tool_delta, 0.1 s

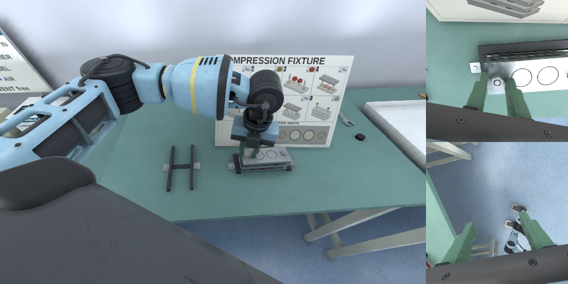R 433 300 -30, 1 100 1, 8 1 -100, 68. L 106 397 292, 0 100 0, 97 0 -23, 27. Base. Head 25 50. Camera 472, 0 76 65, 100 0 0

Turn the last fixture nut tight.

R500500500 L500500500500500442500 B500500500 E500500
